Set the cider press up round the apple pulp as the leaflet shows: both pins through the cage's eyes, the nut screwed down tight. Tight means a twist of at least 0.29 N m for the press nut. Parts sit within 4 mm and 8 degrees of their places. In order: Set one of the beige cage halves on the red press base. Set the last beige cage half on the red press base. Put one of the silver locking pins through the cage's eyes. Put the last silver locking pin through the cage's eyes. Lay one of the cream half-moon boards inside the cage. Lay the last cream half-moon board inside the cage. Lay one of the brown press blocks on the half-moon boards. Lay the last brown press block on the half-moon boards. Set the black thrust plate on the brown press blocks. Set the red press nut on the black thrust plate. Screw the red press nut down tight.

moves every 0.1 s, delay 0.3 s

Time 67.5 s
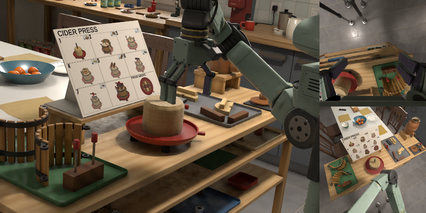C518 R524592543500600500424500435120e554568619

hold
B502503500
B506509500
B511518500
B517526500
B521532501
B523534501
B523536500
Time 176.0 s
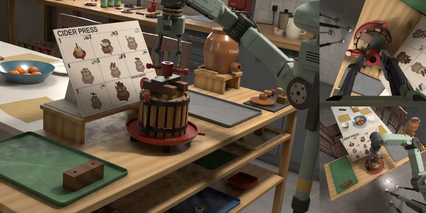C518 R515595655500600500400500510046e579572706

R500500501501444500500e500499499
R500500500500444500500e502497500
R501500500500445500500e502496500
R500500500500444500500
R500500500500446500500
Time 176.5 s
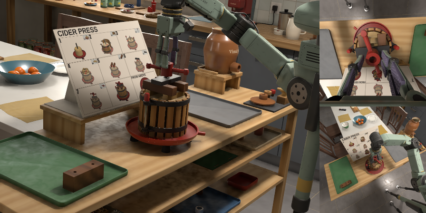C518 R515595655500600500442500418046e579572706

R500500500500456500500e492510499
R500500500501467500481e498502499
R500500500501483500500
R500500500500498500500
R500501500500514500500
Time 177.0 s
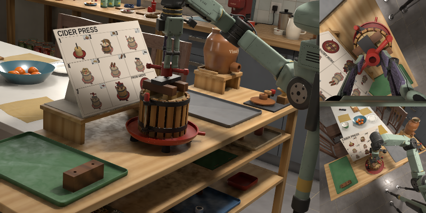C518 R515595655500600500536500407046e577575706

R500501499500527500500
R500501499500540500500
R500501500500550500500
R500501500499554500500
R500501500499555500500e513480497
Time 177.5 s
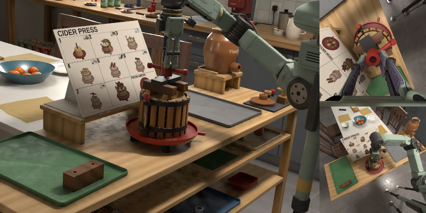C518 R515595655500600500531501405036e578573706

R500501500500555500500
R500501500500555500500e506492498
R500501500500554501500e502498500
R500501500500555501500e500501501
R500501500500556501500e500501501
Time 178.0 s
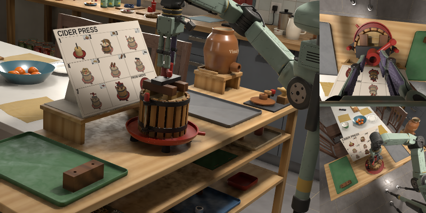C518 R515595655500600500435500424036e584563705

R500501500500555501500e501500501
R500501500500554501500e500502502
R500501501500556501500e502499501
R500501501500556501500e501501501
R500501501500555501500e501500501
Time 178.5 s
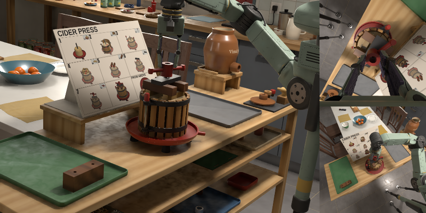C518 R515596655500600500401500517036e584563704

R501501501500554500500e501499500
R501501501500555500500e500501501
R501501501500556500500e501499500
R501501501500555500500e499501500
R501501500500556500500e498504501
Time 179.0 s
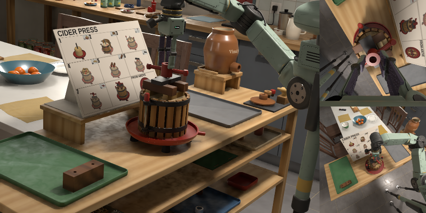C518 R515596655500600500466500594036e584563705

R501501500500556500500e499502501
R501501500499555500500e499502501
R501501500499555500500e501499500
R501501500499556500500e499502501
R501501500499555500500e502497500
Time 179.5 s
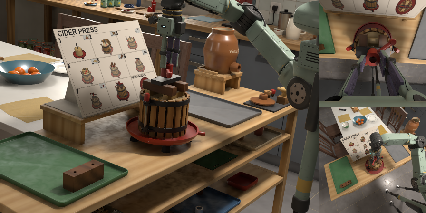C518 R514596655499600501565500576036e584563705

R501501500499555500500e502498500
R501501500500553500500e503497499
R501500500500543500500
R501500500500533500500
R501500499500518500500
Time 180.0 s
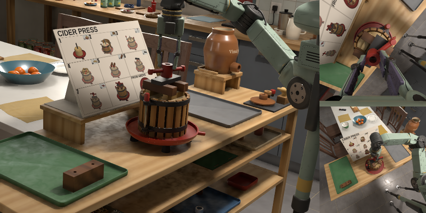C518 R514596655500600500598500480036e585562705

R501500499500505500500
hold
hold
R501500499500497500514
R501500499500492500510
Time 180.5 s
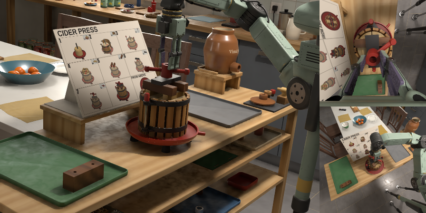C518 R515596655500600500576500435036e587559703

R501500499500483500500
R500500500500473500500e492513505
R499500501500461500500
R499500501500450500500
R500500500500446500500
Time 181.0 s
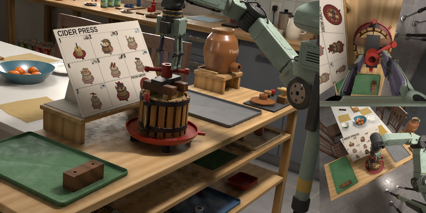C518 R515596655500600500586500449046e587560704

R500500499501446500500
R500501500501446500500e488518502
R500501500500446500500e494509501
R500500500500447500500
R501499500501445500500e500498499
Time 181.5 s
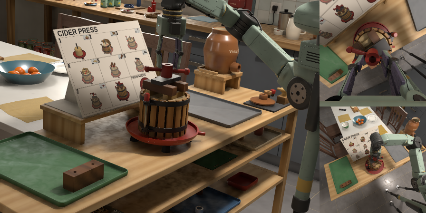C518 R515596655500600500591500541046e581569706

R500500500500447500500
R500500500500447500500e501498500
R499501500500445500500e500499500
R500500500501447500500e501497499
R500500500500447500500e499501500
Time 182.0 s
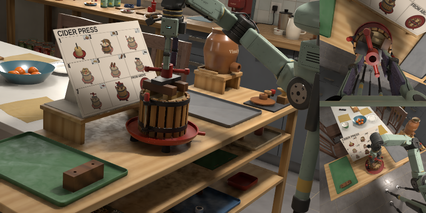C518 R515596655500600500512500599046e579573707

R500500500500446500500e501499500
R500500500500445500500
R500500500501446500500e501498499
R500500500500446500500
R500500500500446500500e501497500
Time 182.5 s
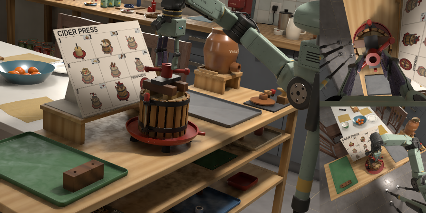C518 R515596655500600500422500562046e579572707

R500500500500446500500
R500500501501447500500e500498499
R500500500500445500500e500500499
R500500500500447500500e502496499
R500500500500456500500
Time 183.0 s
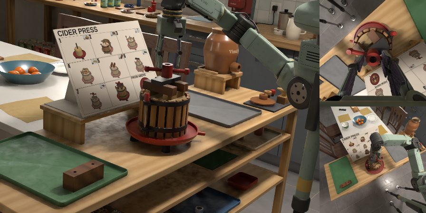C518 R515596655500600500406500466046e579572707

R500500500501466500500e498502500
R500500500500480500500
R500500500500491500500
R500500500500497500500
hold
